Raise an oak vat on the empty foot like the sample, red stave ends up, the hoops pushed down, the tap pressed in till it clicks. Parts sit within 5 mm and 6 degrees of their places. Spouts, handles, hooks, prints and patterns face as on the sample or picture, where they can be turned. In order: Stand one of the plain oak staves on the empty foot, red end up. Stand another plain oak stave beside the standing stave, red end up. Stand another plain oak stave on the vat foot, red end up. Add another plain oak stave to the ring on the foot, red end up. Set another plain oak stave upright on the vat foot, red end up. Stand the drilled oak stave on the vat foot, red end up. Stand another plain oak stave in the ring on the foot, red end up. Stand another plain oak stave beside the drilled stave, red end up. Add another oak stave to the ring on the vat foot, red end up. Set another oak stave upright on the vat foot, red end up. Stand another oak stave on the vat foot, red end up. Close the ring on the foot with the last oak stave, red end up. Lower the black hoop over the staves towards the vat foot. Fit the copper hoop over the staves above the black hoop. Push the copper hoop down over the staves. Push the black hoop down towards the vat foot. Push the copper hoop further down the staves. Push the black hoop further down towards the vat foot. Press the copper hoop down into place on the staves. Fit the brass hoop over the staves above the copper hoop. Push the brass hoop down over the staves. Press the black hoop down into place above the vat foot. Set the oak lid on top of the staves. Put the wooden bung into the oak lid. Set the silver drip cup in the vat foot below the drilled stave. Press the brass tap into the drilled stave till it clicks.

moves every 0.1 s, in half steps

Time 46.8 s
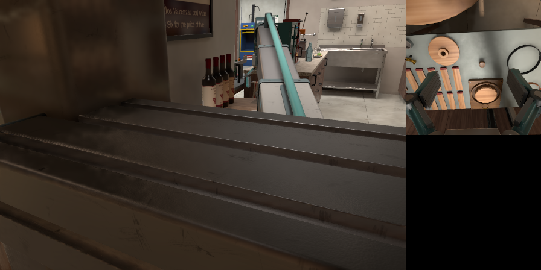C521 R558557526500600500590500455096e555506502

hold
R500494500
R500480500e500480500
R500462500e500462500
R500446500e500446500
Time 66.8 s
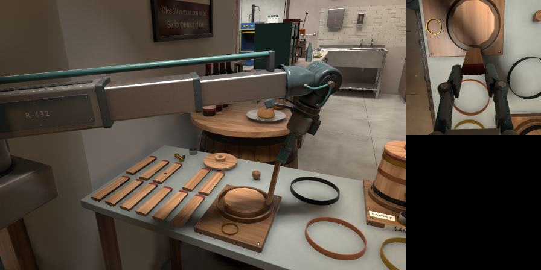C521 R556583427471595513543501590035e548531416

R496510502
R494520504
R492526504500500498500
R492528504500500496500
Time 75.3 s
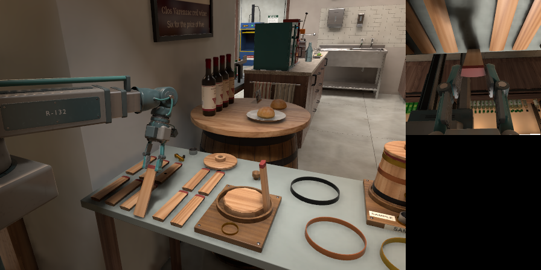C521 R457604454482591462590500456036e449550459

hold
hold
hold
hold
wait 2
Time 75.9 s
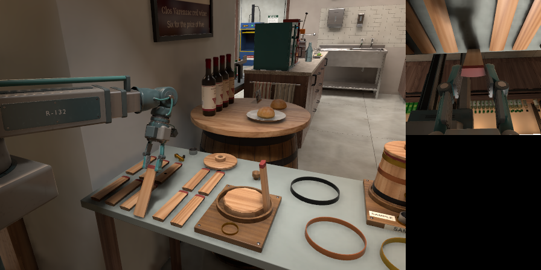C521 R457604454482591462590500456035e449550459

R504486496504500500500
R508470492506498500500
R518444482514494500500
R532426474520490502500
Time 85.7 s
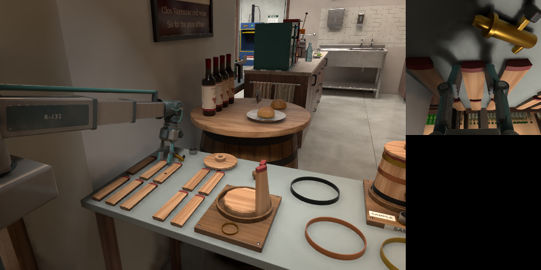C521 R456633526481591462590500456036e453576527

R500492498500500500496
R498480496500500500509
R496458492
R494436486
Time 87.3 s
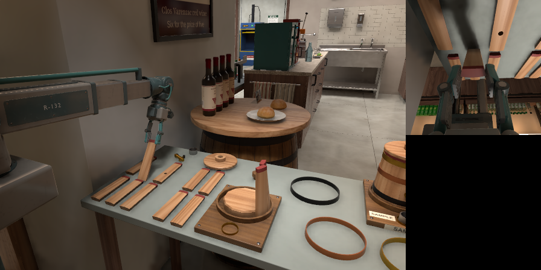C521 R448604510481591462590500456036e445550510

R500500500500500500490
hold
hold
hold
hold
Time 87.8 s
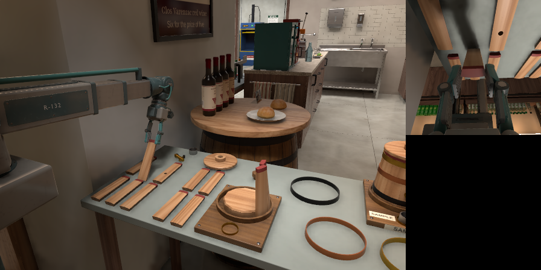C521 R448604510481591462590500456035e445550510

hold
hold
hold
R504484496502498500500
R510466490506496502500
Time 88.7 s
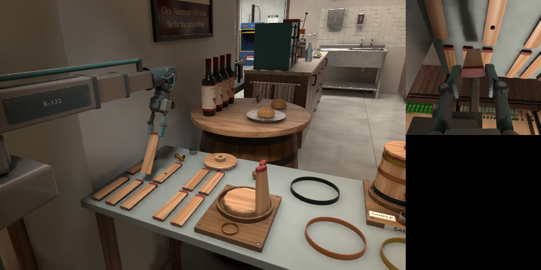C521 R454592505481593469594508466035e450540502

R618454426534442524500
R630468420536436524500
R634480418534432524500
R636486418534432522500
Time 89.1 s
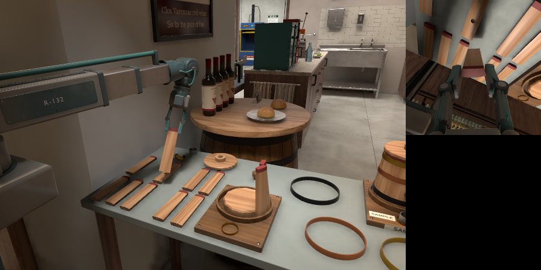C521 R474586492476595480597525503035e470533486

R636490418534430520500
R636492418534430518500
R636494416534428516500
R636494416534426514500
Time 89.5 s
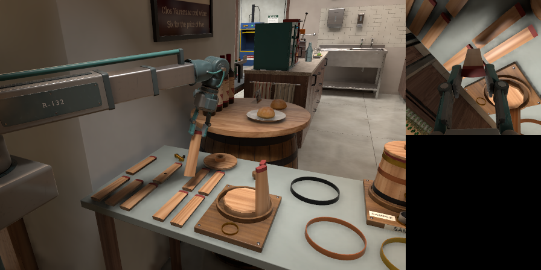C521 R497584479471595489583531546035e493532471

R636494416534426512500
R636494416534426510500
R636496418532424508500
R636496418532424506500
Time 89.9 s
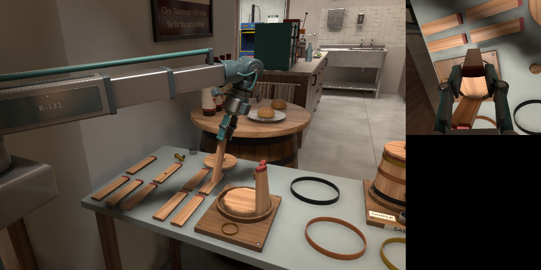C521 R520583465468595494554523581035e516531457

R636498418532422502500
R636498416530424502500
R630500422528428500500
R620502430522438498500
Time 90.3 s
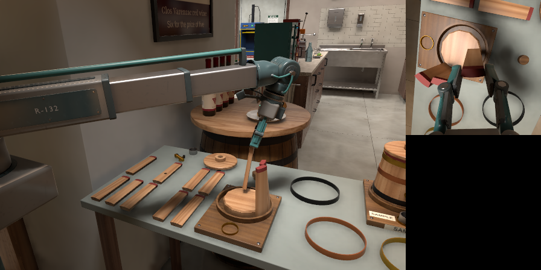C521 R543583451468595497514507599035e538531445

R596504448516454498500
R568504466508472498500
R538502482
hold
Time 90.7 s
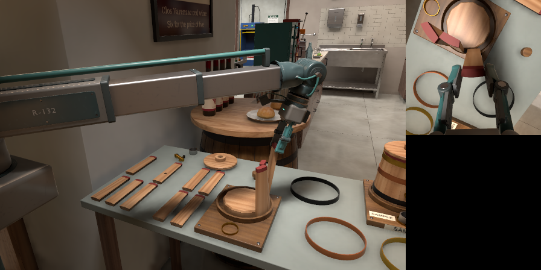C521 R557584444469595497493500600035e550531439

R504500498500498500500
hold
hold
hold
R498504498
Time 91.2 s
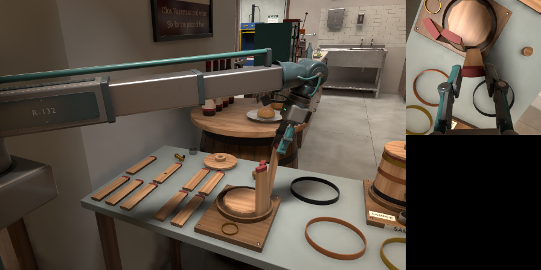C521 R557584444469595497492500600035e551531439

R498508492
R496518486
R494524484
R492528486500500498500
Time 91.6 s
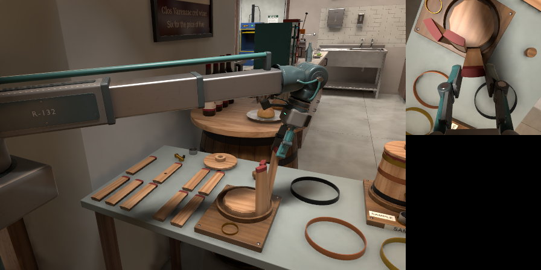C521 R556587442469595497492500600035e550533437

R490528490500500494500
R486526494502500488500
R480522496502500484500
R480516498502500484500
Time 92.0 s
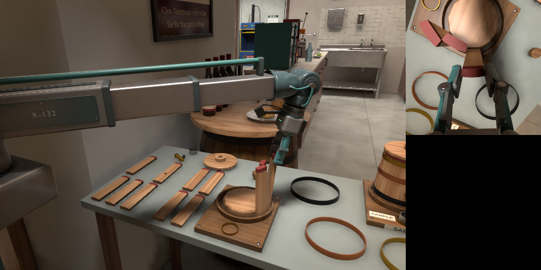C521 R554591441475597498492500600035e545536436

R482512498500500488500
hold
hold
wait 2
R500500500500500500513
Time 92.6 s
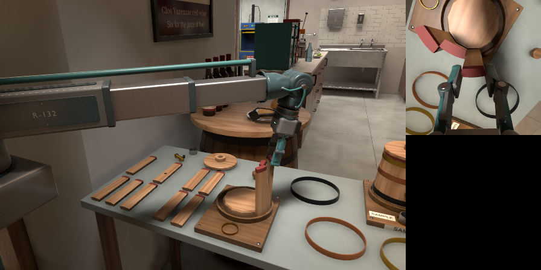C521 R552592441479598498492500600035e540537435

hold
hold
hold
hold
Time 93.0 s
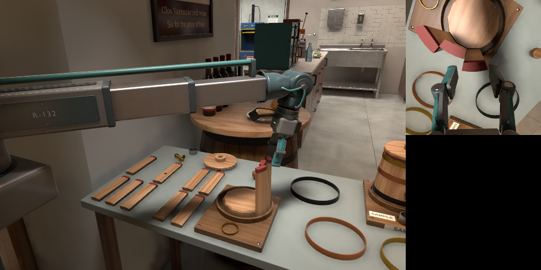C521 R552592441479598498492500600048e540537435

hold
R500492500
R500478500
R490458514498508498500
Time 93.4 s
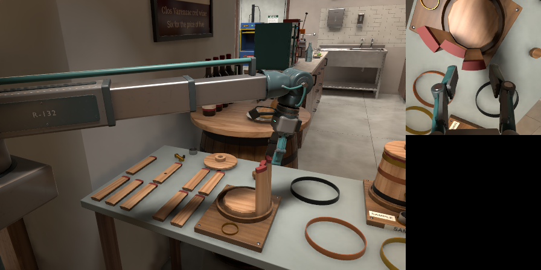C521 R552590441479598498492500600048e540536435

R470440536492522498500
R442436560484538498500
R416444580478552498500
R396466582476562496500
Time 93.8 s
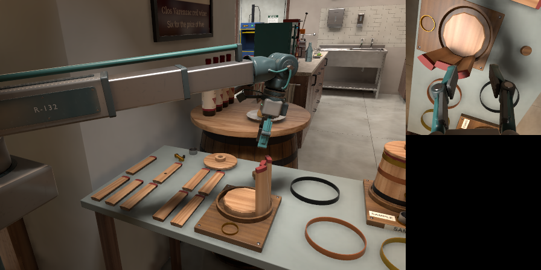C521 R542581451480598494514509599048e532528444

R382492576474568494500
R372520564474568494500
R364544554474568494500
R360560546474568492500
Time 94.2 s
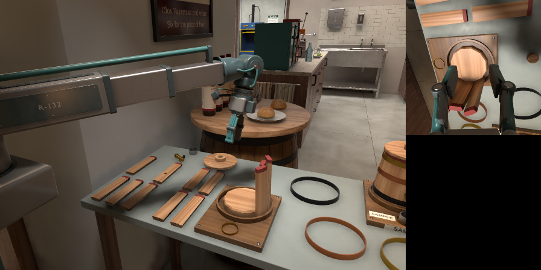C521 R521584461480597487551522583048e513529457

R356566542474570490500
R354568540472570488500
R356566540472568486500
R356568540474568486500
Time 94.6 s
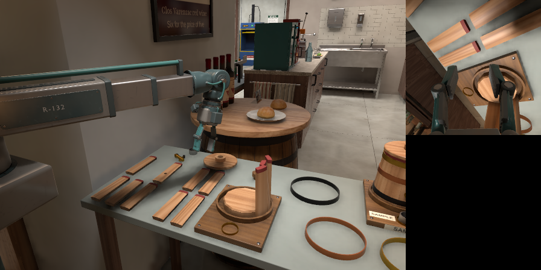C521 R497595468481596479580528553048e490540465

R356566540474568484500
R354568540474568484500
R354568540474566482500
R356568540474566480500
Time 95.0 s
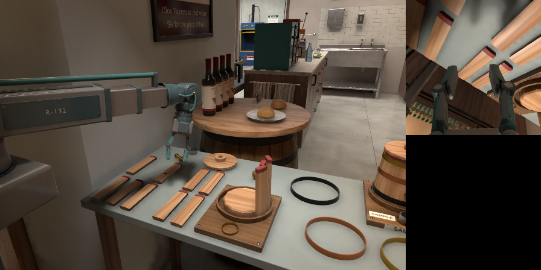C521 R472607475481594472596524514048e467550473

R356568540476566480500
R356566540476566478500
R356566540476566478500
R368560536476560478500
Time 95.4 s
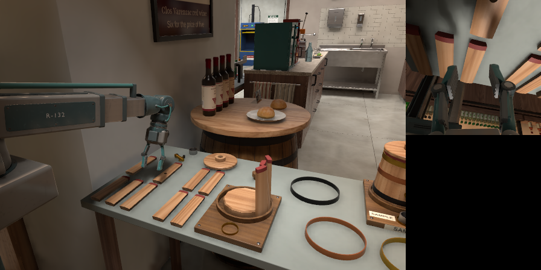C521 R448618481482592465596510475048e446560481

R390550530480550482500
R426534522486536486500
R460518512
hold
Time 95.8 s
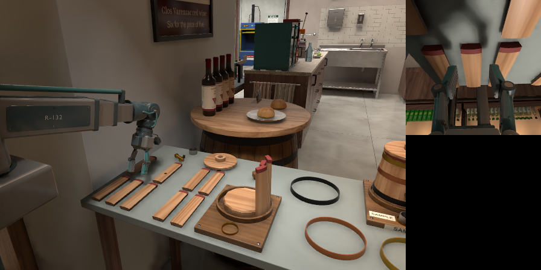C521 R436624484482591462590499456048e433567486

hold
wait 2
R500508500
R500516500
R500532500
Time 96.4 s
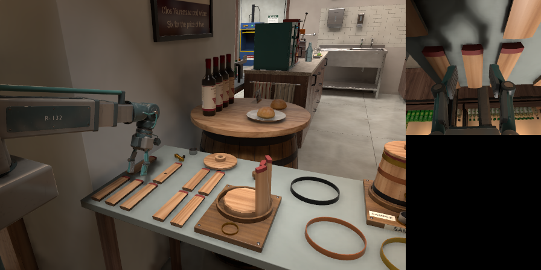C521 R436625484481591462590500456048e433568486

R500542502
R500544502
R498538500
hold
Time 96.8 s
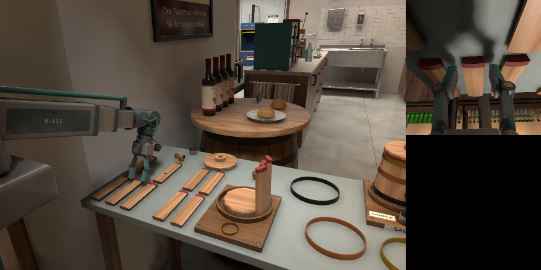C521 R435632485481590462590500456048e433573486

R500510500
R500504500
hold
R500500500500498500486
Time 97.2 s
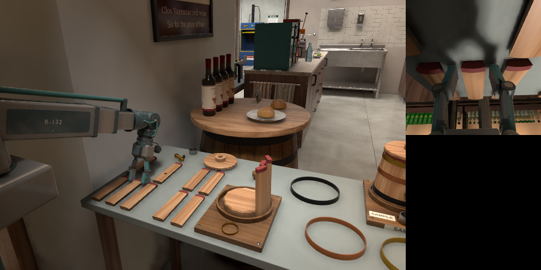C521 R435633485481591462590500456048e433575486

hold
hold
hold
hold
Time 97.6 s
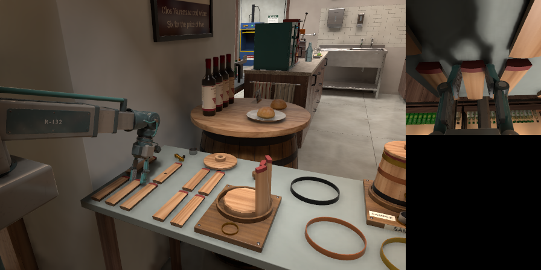C521 R435633485482591462590500457036e433574486

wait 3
R500494498
R498480496
R496460492
R492436486
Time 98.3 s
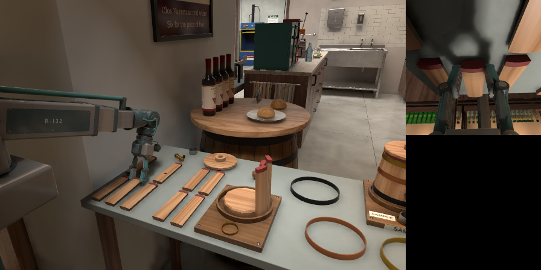C521 R435630484482591462590500457036e432572486

R488420478
R484414468
R480416460
R478422452
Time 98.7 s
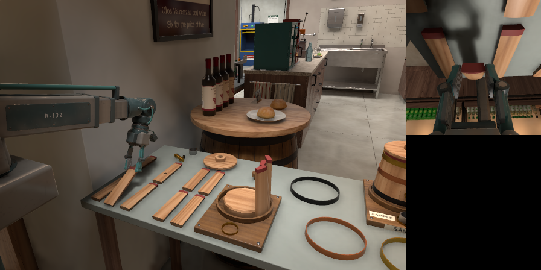C521 R433617480482591462590500457036e430561481

R476432450
R476442450
R478456456
R482468464
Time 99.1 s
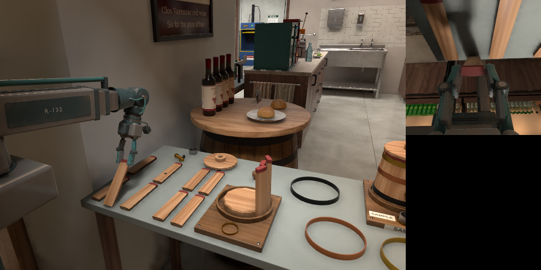C521 R429606471482591462590500457036e425552472

R488480476
hold
hold
hold
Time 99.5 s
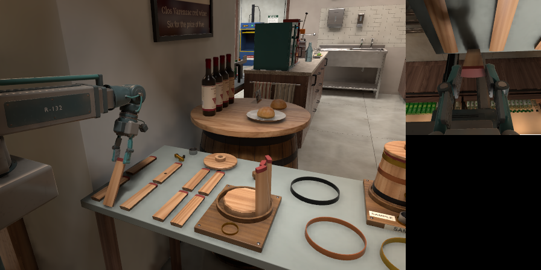C521 R427604468482591462590500457036e424550469

R500500500500500502490
R500500500500500502490
R500500500500500500490
hold
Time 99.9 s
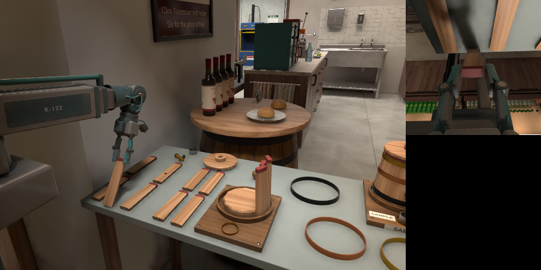C521 R427604468481591462590500457035e424550469

hold
hold
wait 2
R504484498504500500500
R512466496506500498500
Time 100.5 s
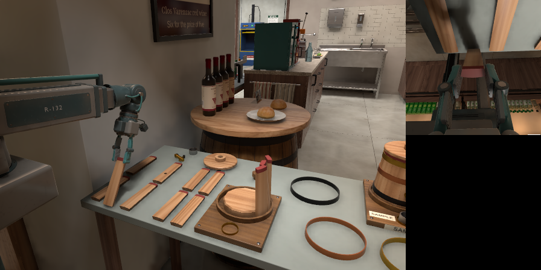C521 R428603468482591463590500457035e424549469

R530442490512498498500
R552426484516496498500
R582426468522490498500
R606434450526486498500
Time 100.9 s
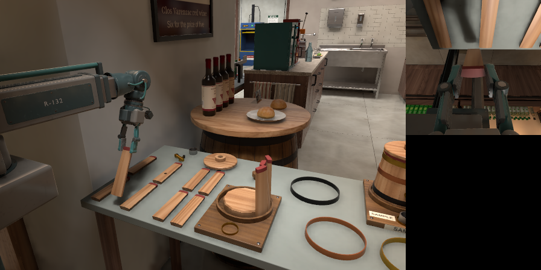C521 R437591465483595472591504460035e429539463

R624450432528484496500
R632464420530482496500
R634476412530480496500
R636482408530480494500
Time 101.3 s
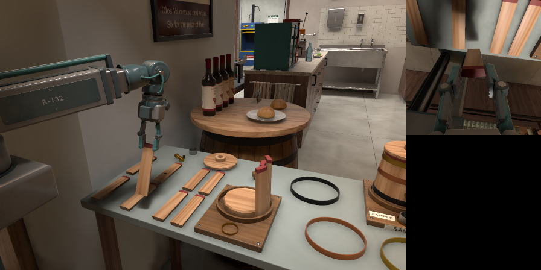C521 R459585452487598488595509470035e444532447

R636488408530478494500
R638490410530478492500
R642492414530478492500
R644494416530478490500
